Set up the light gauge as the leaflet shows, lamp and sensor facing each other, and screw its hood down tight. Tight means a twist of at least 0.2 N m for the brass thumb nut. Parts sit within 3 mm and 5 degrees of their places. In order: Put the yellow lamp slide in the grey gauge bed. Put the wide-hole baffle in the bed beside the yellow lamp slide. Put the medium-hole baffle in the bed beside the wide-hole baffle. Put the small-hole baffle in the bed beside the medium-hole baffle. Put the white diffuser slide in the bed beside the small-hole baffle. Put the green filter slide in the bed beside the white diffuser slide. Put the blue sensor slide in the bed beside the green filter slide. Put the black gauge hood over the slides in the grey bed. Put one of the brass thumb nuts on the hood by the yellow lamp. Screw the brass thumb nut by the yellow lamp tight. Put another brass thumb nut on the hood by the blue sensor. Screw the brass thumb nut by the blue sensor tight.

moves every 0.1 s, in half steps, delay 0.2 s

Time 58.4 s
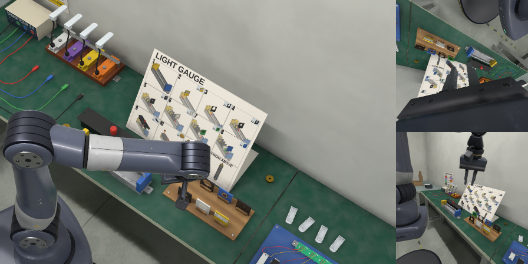C554 R519800432489594532403496477024e442727407

R527504511471478489500
R527504513473478487500
R527504513473478485500
R527502511473478485500
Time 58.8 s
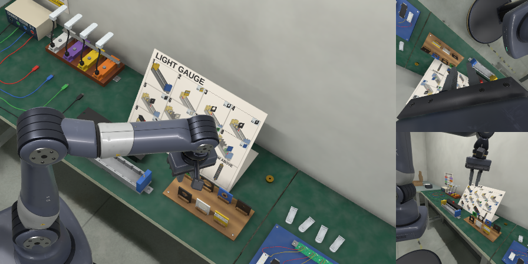C554 R525801435493599509408497462024e447728410

R529502511473478485500
R529502513476478483500
R531502513476478481500
R531500513476478481500
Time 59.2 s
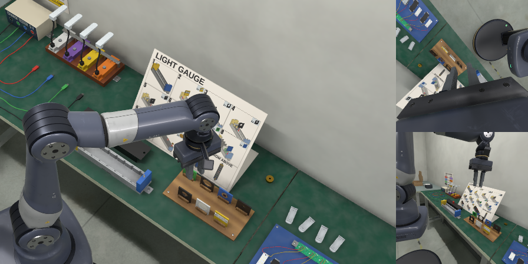C554 R531802438504599489415498447024e451729414

R531500513476478479500
R531502515478478480500
R529500515480478480500
R531500515480478478500
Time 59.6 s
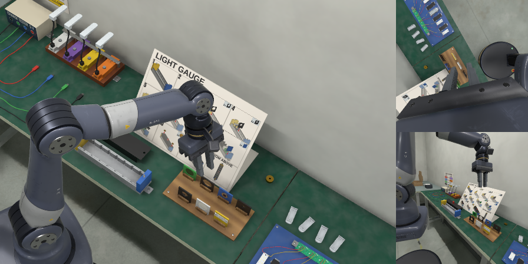C554 R538802441522594474425499434024e452729417

R531498515480478476500
R530498517480478476500
R528498517482480476500
R517500510490486485500
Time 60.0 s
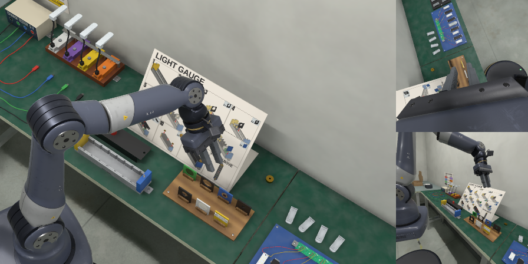C554 R546802445545582465438500422024e452730421

R506500503
hold
hold
hold
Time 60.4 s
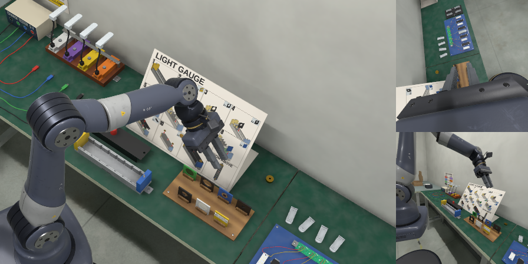C554 R548802447552577464443500418024e452730421

hold
R498498496
hold
hold
R500500498
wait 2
R500504498
R500514498e500516500
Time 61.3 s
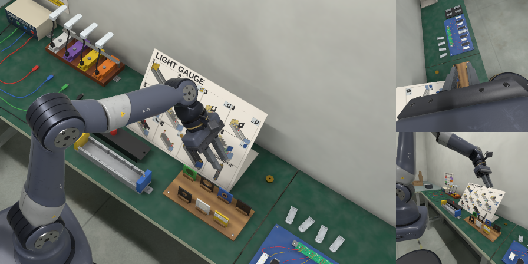C554 R548802446552577464443500418024e452730421

R498526498e500530500
R498536498e498540500
R500542500e500542500
R500552498e502544502
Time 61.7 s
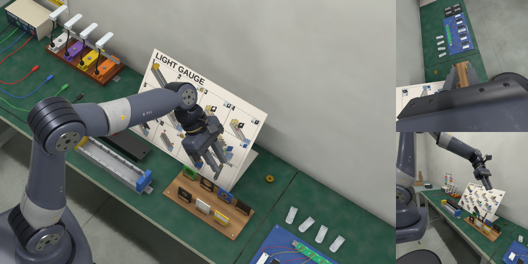C554 R548808446552577464443500418024e452735421

R500548498e502542502
R498546498e502542502
R498544500e500542500
R500540500e500542500
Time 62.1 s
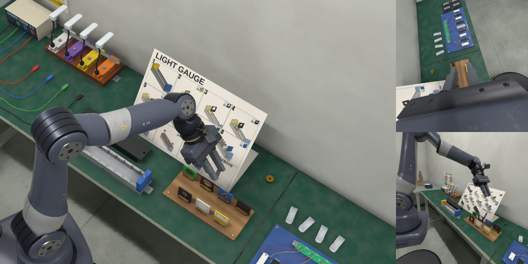C554 R548817446552577464443500418024e452742421

R500538498e500540500
R500538498e500540500
R498540498e500540500
R498538498e500540500
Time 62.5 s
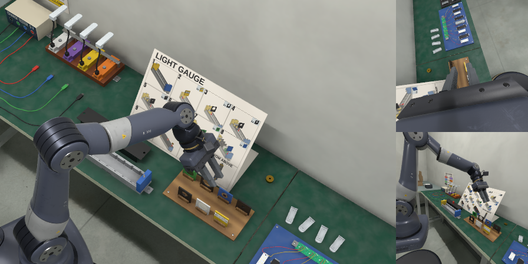C554 R548827446552577464443500418024e453753421

R500538498e500540500
R500536500e500540500
R500538500e500540500
R500538498e500540500
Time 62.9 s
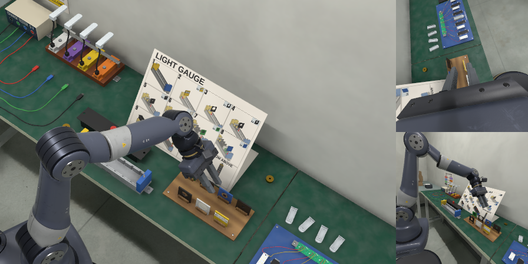C554 R548835446552577464443500418024e452760421

R500538498e500540500
R498540498e500540500
R498540500e500540500
R500538500e500540500
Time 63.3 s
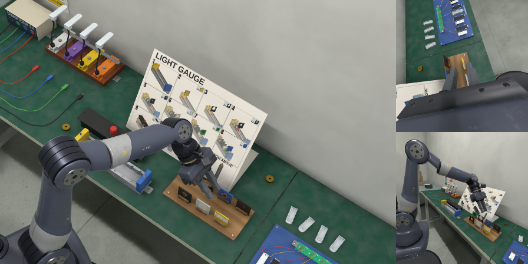C554 R548845446552577464443500418024e452771421

R500538498e500540500
R500534498e498540498
R498524498e496538498
R498512498e496522498
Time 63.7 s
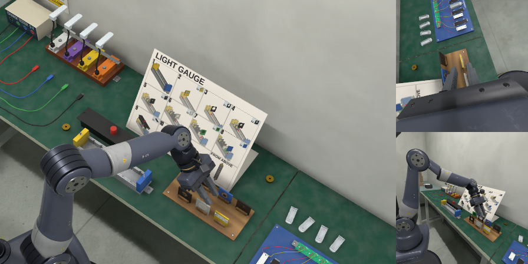C554 R548852446552577464443500418024e452777421

hold
hold
R500502500
hold
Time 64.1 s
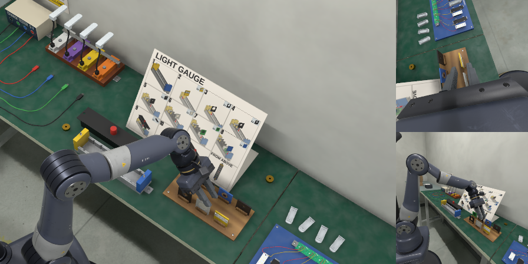C554 R548854446552577464443500418024e452782421

hold
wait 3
R511518495
R521536490
R528548483
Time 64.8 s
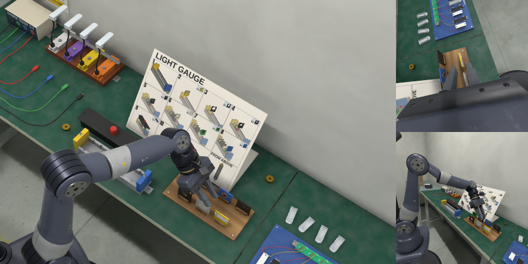C554 R548855446552577464443500418024e453782421

R530548479502502500500
R528544481
R524536482
R518526486
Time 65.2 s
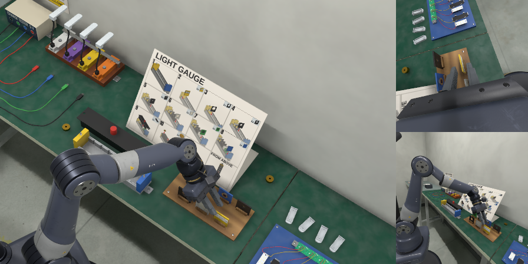C554 R555865443551578464442500419024e460785424

R511520489
hold
R500502498
hold
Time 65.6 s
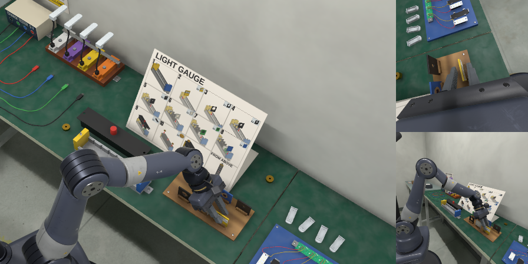C554 R558871440551578464442500419024e463786424

R500500498500500500476
hold
hold
hold
hold
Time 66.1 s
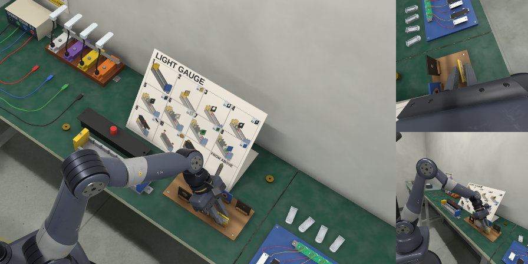C554 R558871440551578464442500419014e463786424

hold
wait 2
R498472500
R498444500500498500500
R494420503502486498500
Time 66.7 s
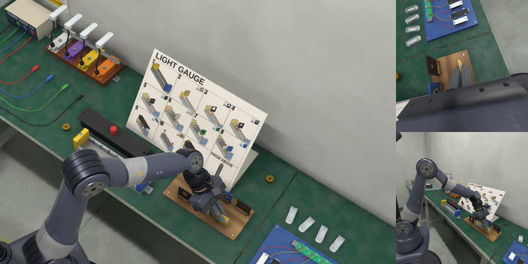C554 R558871440552578464442500419005e463786424

R487416511500474500500
R459430528500466500500
R429458547500464500500
R412480555500464500500
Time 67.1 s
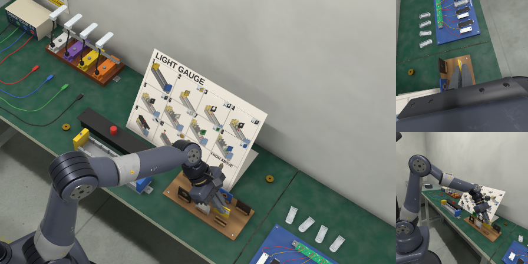C554 R556854443556578471453501411005e451782418

R407494558500464500500
R405500558500462500500
R403502560500462500500
R405502560500462502500
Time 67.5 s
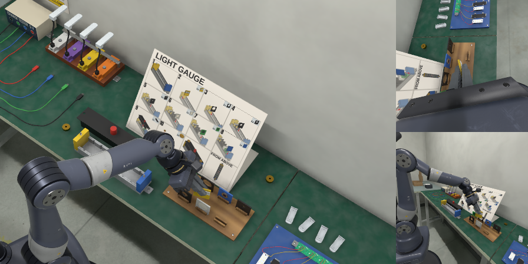C554 R539850453562577485476501403005e439779412

R405502560502462502500
R405500558502464502500
R403500560500462500500
R401502562500462500500
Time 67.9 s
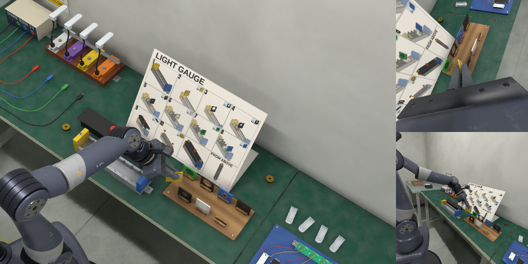C554 R516850467564577505507501400005e427779401

R403502560502462502500
R403502560502462502500
R403500560500462502500
R403500562500462502500
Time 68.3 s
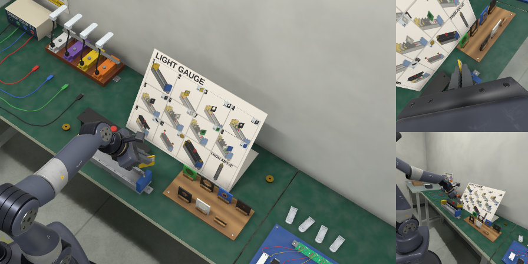C554 R495850480560577523535501406005e426780393

R403500562500462500500
R401500560502462500500
R401502560502462502500
R405510556500464502500
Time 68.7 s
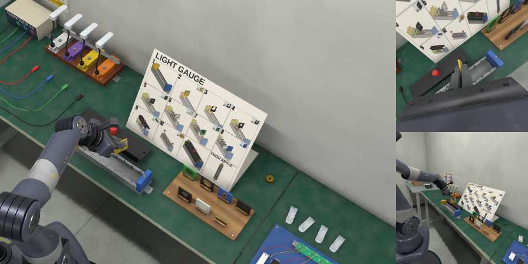C554 R473850493552577538559500419005e430780391

R416522549500468502500
R444538532500474502500
R474550515500480502500
R491544507
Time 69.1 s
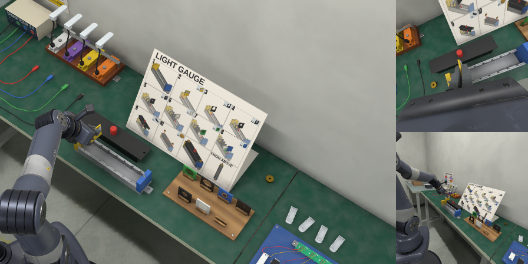C554 R456852504542577548576500435005e432780395

R498532502502496500500
R500516498
hold
hold
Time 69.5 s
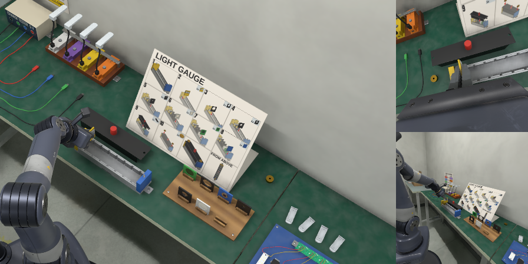C554 R452861506537577552582501442005e432779399

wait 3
R500500500
R502500502
hold
hold
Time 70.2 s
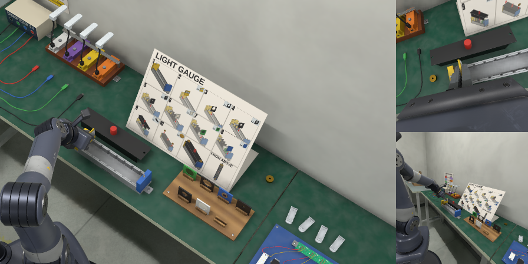C554 R452862506537577553582501442005e432779399

hold
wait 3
R499504494498502502500
R497508490
R497510492
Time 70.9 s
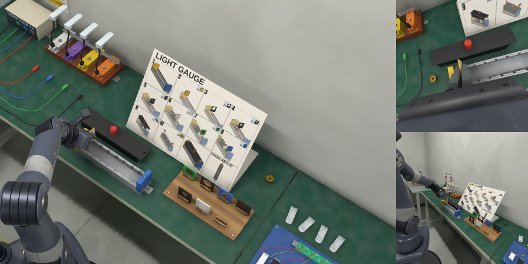C554 R453862506537577552581501442005e432779399

R500508496
R500508498
R500510498
R500514498
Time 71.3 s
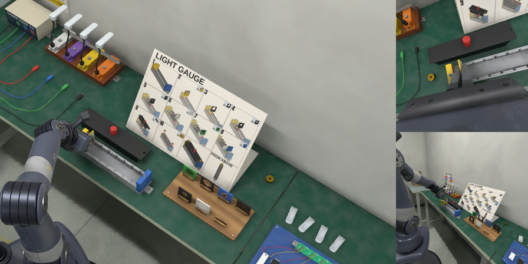C554 R452864505537577552581501441005e432779399

R502516500
R502518500
R500518498
R500516498
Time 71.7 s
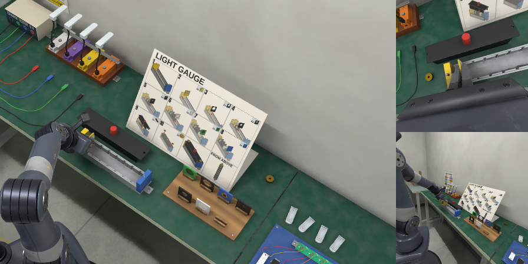C554 R452867505537577552581501441005e432779402

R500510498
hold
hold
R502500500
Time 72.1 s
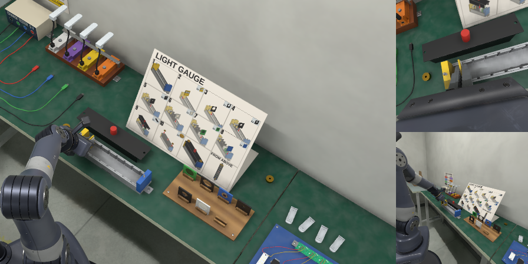C554 R452870505537577552581501441005e432779403

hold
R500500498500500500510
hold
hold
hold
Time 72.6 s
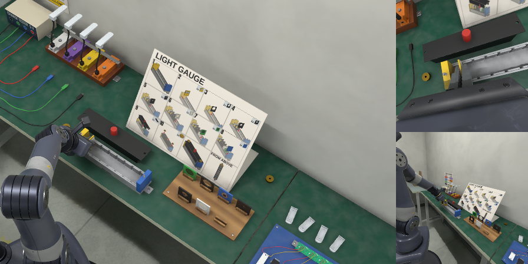C554 R452870505537577552581501441009e432779403

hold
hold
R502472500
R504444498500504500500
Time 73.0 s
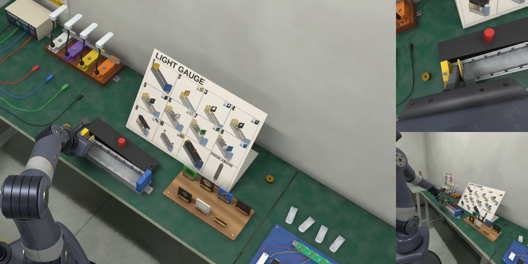C554 R452870505537577552581501441015e432779403

R519432494500514500500
R535438490500524500500
R558460482500532500500
R575484478500538500509
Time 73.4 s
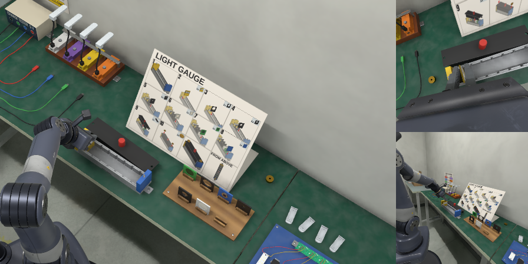C554 R456857504541578548575501434015e432779397

R585498475500540500500
R583502475500538498500
R583502475500538498500
R581502475500538500500
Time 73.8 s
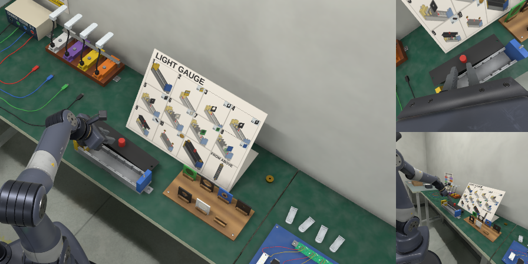C554 R473856499553578534554501416024e431779400

R583502475500538500500
R583502473500540498500
R581502473500540498500
R579502472500538498500
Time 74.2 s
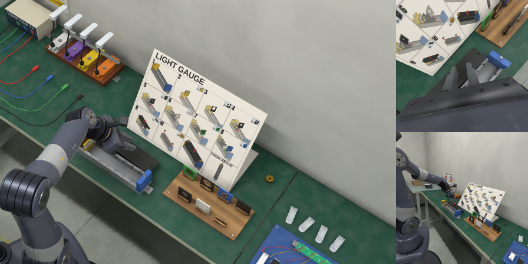C554 R490856493560578518528501404024e432779408

R579502474500538498500
R579502474500538498500
R581502473500538500500
R579502472500538500500
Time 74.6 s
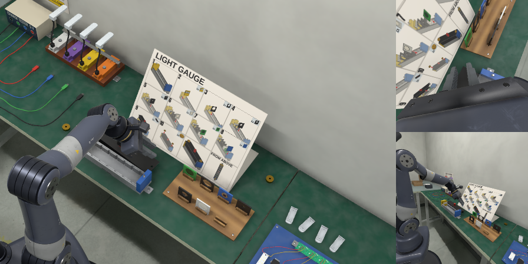C554 R508857488563578500499501400024e437780417

R577502474500538498500
R577500474500538498500
R577500474500538498500
R573502474500536498500
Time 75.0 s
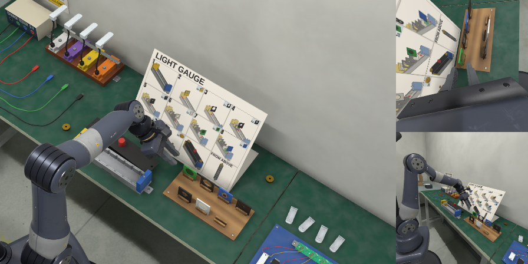C554 R523857483561578484474501403024e443781424

R567506475500534500500
R555508476500530500500
R536512482500522498500
R519514488500514498500
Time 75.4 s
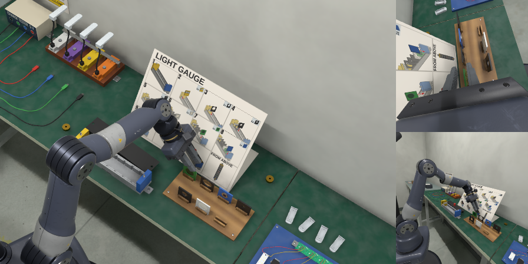C554 R539859477554578467447501415024e456787435

R507510493
hold
hold
hold
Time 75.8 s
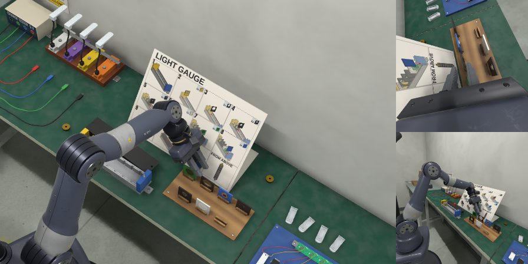C554 R542861476552577464442501419024e458788437

R500498498
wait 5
R498498498
hold
hold
hold
R509516491
R518530482
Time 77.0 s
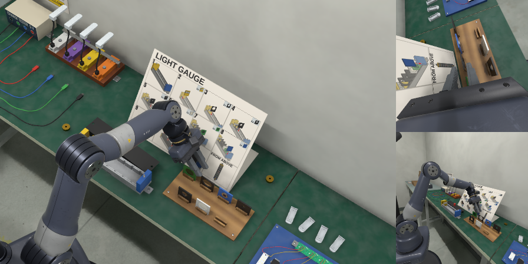C554 R542861476552577464442501419024e458788436

R522536478
R520532482
R516526486
R509518489
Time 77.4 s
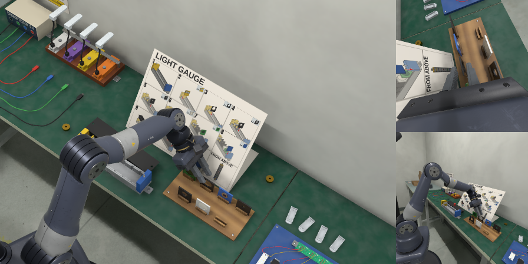C554 R546868472552577464442501419024e461789437

R505508492500500500500
hold
hold
R498498500500500500476
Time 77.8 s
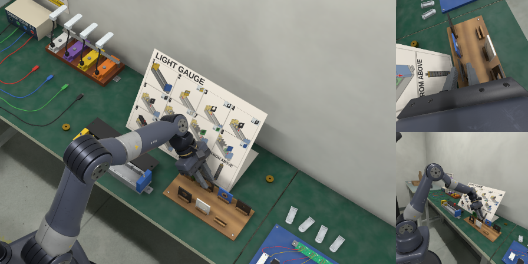C554 R548871471552577464442501419024e463790437

hold
hold
hold
hold
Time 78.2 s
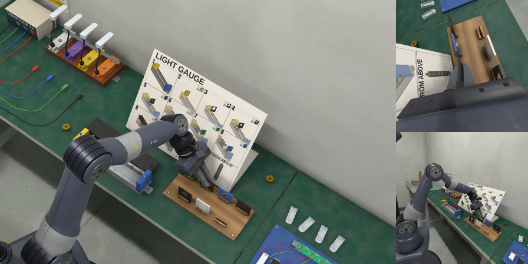C554 R547870471552577464442501419004e463790437

hold
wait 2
R500474498
R500448498500498500500
R498430500500486500500
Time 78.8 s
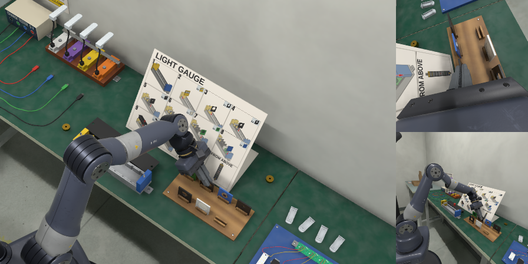C554 R547870471552577464442501419003e463790437

R491424505500474500500
R471430511500466500500
R448448517500464500500
R431472523500464500500
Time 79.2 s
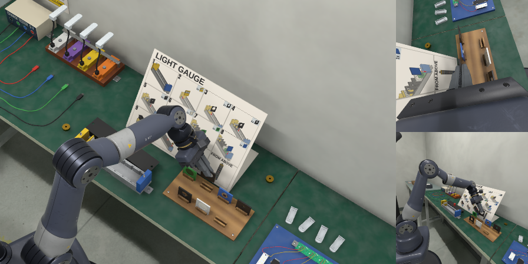C554 R546855472556577471453501411003e457786432

R421490526500464500500
R419500525500464500500
R419500525500464500500
R419500525500464502500
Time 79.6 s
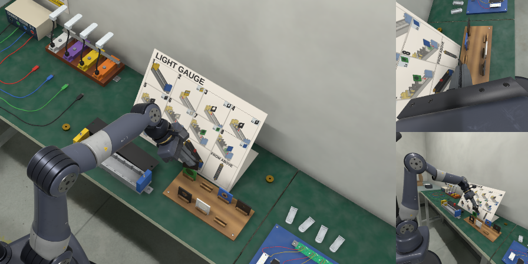C554 R529850478563577489483501402003e442780420

R419500525502464502500
R419500525502462502500
R419500525500464500500
R417500525500464500500
